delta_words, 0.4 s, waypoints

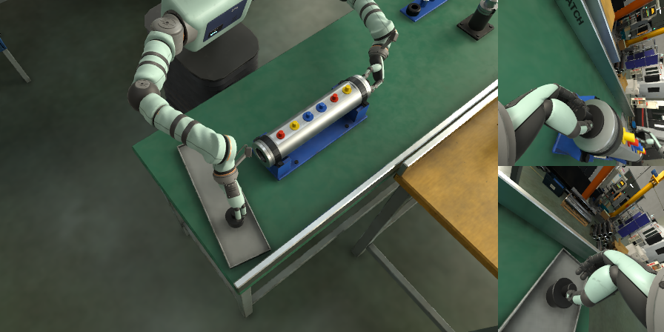R -51 1081 421, -1 100 -1, 30 -1 -95, 31, tips 12 17 104, 18 61 105, 4 61 105. L 365 1092 859, -72 -11 -69, -43 -71 56, 13, tips 11 -25 104, 19 -50 105, 3 -52 104. Base. Camera 1178, -2 89 45, 100 2 0

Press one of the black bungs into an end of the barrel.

R left 3 down 3 near 2 tipaway 0 open 1t500500500i500500500m500500500 L left 4 near 3 tipaway 0 close 13t503483495i498513495m500505499 B500500499
